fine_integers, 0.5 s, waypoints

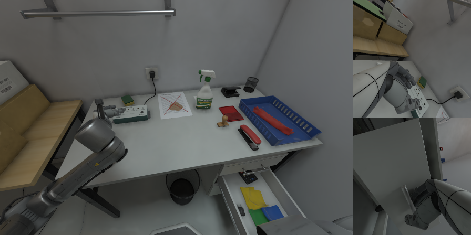R 41 -545 363, 41 -62 -66, 85 -1 53, 28, tips 15 29 134, 25 73 135, 7 73 135, -11 73 132. L 627 154 927, 78 -51 -36, -46 -86 21, 34, tips 14 -25 134, 25 -75 135, 6 -76 135, -11 -77 131. Base. Head -11 43. Camera 133 -17 1297, 72 -15 -68, -20 -98 0
4128,-54535,36312,17875,14461,-974,2783,1494,2858,13416,2512,7268,13537,654,7254,13536,-1117,7301,13175,62730,15359,92711,22480,-3977,14336,3400,1443,-2531,13395,2501,-7526,13499,644,-7575,13509,-1133,-7658,13112,0,0,0,-1999,7493

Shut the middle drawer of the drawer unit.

4155,-54553,36294,17878,14472,-995,1272,1656,3633,13414,2513,6425,13543,654,6371,13542,-1115,6227,13130,62746,15340,92703,22475,-3970,14334,3434,1378,-2460,13378,2504,-7529,13497,642,-7579,13505,-1131,-7661,13109,3,-3,-2,-2005,7491
